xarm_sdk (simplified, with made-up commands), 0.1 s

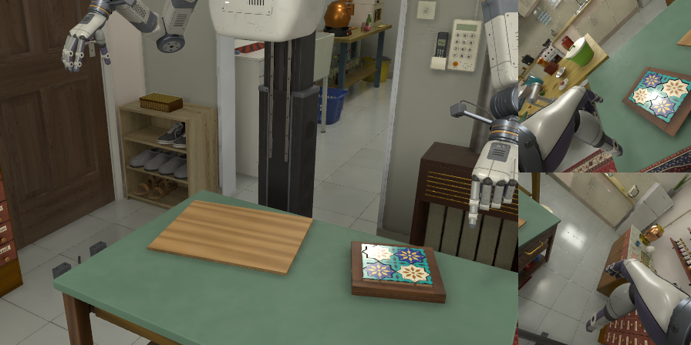R 318 -396 329, 0 0 -100, 100 0 0, 96, tips 15 -12 123, 21 106 124, 4 106 125, -13 107 122, -28 104 102. L 316 670 165, 0 0 -100, -100 0 0, 66, tips 15 8 124, 15 -101 125, 7 -44 74, -10 -40 66, -21 -39 60. Base. Camera 1331 804 631, -78 -49 -39, -54 84 1
right.set_servo_cartesian([318.0, -395.9, 328.5, -180.0, -0.1, 90.1])
right.set_gripper_position(850)
right.move_thumb(14.9, -12.0, 123.1)
right.move_index(21.1, 105.6, 124.2)
right.move_middle(3.9, 106.3, 125.3)
right.move_ring(-12.6, 106.7, 121.6)
right.move_little(-28.1, 104.4, 102.2)
left.set_servo_cartesian([315.7, 670.2, 165.2, -180.0, -0.1, -89.8])
left.set_gripper_position(581)
left.move_thumb(15.3, 8.1, 124.3)
left.move_index(14.8, -101.4, 125.1)
left.move_middle(6.6, -43.7, 74.3)
left.move_ring(-9.9, -40.3, 65.8)
left.move_little(-21.2, -38.5, 59.7)
base.move(0.0, 0.0, 0.0)

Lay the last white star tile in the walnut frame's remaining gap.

finish()
